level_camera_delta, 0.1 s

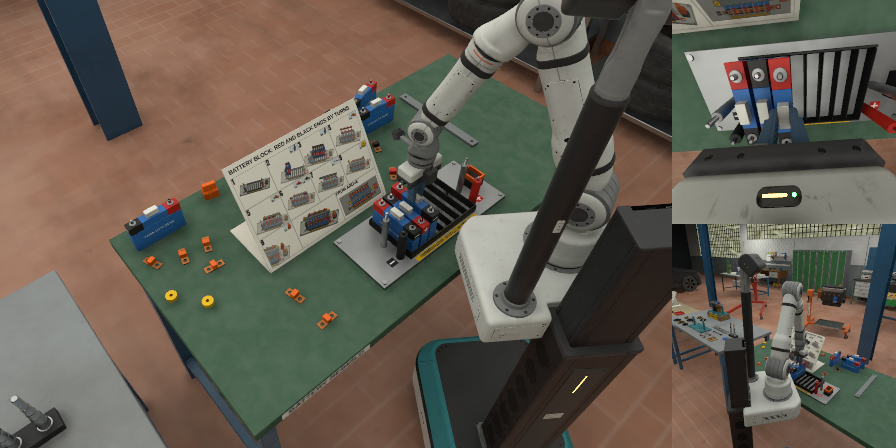R 195 980 928, 0 100 0, 75 0 66, 16. Base. Camera 1117, -1 76 65, 100 1 0

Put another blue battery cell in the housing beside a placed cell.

R501504500500500500492 B500500500
